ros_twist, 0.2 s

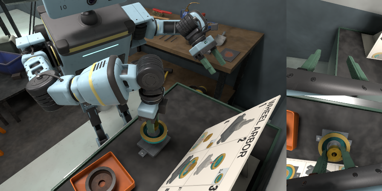R 577 -12 105, 1 1 -100, -60 80 0, 35. L 513 353 149, 76 17 -63, 21 -98 -1, 70. Camera 904 -225 586, -65 37 -67, 54 84 -6

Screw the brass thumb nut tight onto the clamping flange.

right_twist: {linear: {x: 0.000, y: 0.000, z: 0.000}, angular: {x: 0.00, y: 0.00, z: -2.07}}
right_gripper: {position: 0.023}
left_twist: {linear: {x: 0.000, y: 0.000, z: 0.000}, angular: {x: 0.00, y: 0.00, z: 0.00}}
left_gripper: {position: 0.070}
